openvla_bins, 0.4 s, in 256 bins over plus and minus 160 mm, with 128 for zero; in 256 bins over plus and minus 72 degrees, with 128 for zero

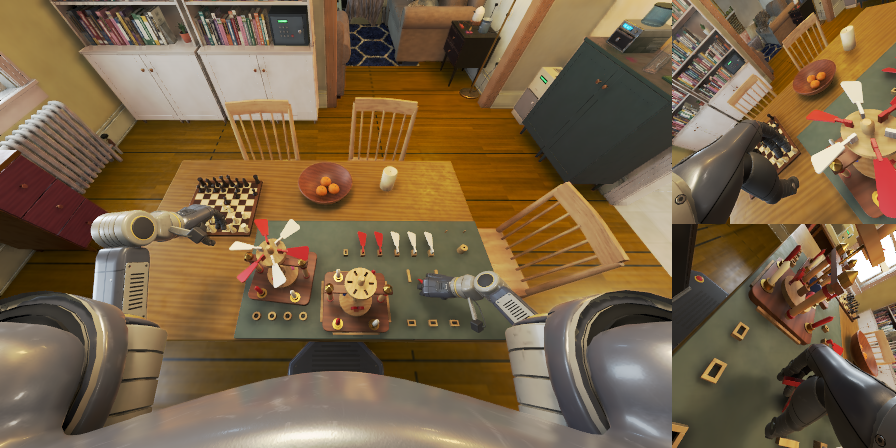R 330 247 800, 14 36 92, -98 -9 18, 46, tips 9 -4 124, 19 68 129, 4 47 118, -10 43 55, -22 42 50. L -341 28 635, 0 53 85, -18 83 -52, 36, tips 15 -21 125, 24 -72 126, 6 -72 125, -10 -40 66, -21 -39 60. Base. Head 0 58. Camera 872, 0 -53 -85

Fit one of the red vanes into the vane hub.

125 139 129 122 124 131 122 128 128 128 128 128 128 128 128 128 128 128 128 128 128 128 128 128 128 128 128 128 96 128 128 128 128 128 128 128 128 128 128 128 128 128 128 128 128 128 128 128 128
